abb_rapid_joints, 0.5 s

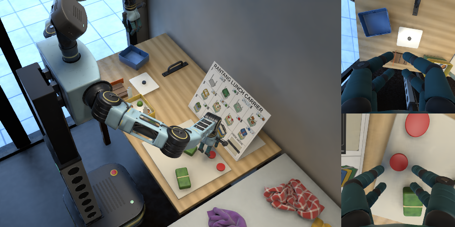R joints 62 56 -92 78 -102 59 5, 490 -358 864, 5 1 -100, -94 -35 -5, 48, tips 19 -32 131, 19 32 131, -19 31 131, -19 -32 131. L joints 102 65 -96 105 -84 93 -41, 464 303 1146, 0 0 -100, 17 -99 0, 15, tips 19 15 131, 19 -15 131, -19 -15 131, -19 15 131. Torso joints 831. Base. Camera -182 -1055 2312, 34 53 -78, 84 -54 0
T_ROB_R: MoveAbsJ [61.7,56.0,-92.4,77.7,-101.8,58.6,4.8], vmax, fine, tool0;
T_ROB_R: g_MoveTo 47.5;
T_ROB_R: Set_thumb [18.8,-32.1,131.2];
T_ROB_R: Set_index [18.6,31.7,130.9];
T_ROB_R: Set_middle [-18.6,31.4,131.0];
T_ROB_R: Set_ring [-18.6,-31.6,131.2];
T_ROB_L: MoveAbsJ [102.0,65.4,-95.9,104.7,-84.0,93.3,-41.2], vmax, fine, tool0;
T_ROB_L: g_MoveTo 14.6;
T_ROB_L: Set_thumb [18.6,15.3,130.8];
T_ROB_L: Set_index [18.6,-15.5,131.2];
T_ROB_L: Set_middle [-18.6,-15.2,131.5];
T_ROB_L: Set_ring [-18.6,15.0,130.9];
Set_torso [831.2];
Set_base [0.0,0.0,0.0];

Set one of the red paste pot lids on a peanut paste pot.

T_ROB_R: MoveAbsJ [58.1,51.6,-92.8,70.9,-101.7,54.4,2.9], vmax, fine, tool0;
T_ROB_R: g_MoveTo 53.8;
T_ROB_R: Set_thumb [18.8,-35.0,131.1];
T_ROB_R: Set_index [18.6,35.1,130.9];
T_ROB_R: Set_middle [-18.6,34.7,131.0];
T_ROB_R: Set_ring [-18.6,-35.0,131.2];
T_ROB_L: g_MoveTo 14.7;
T_ROB_L: Set_thumb [18.5,15.9,130.9];
T_ROB_L: Set_index [18.6,-15.4,131.3];
T_ROB_L: Set_middle [-18.6,-15.1,131.5];
T_ROB_L: Set_ring [-18.6,15.1,130.9];
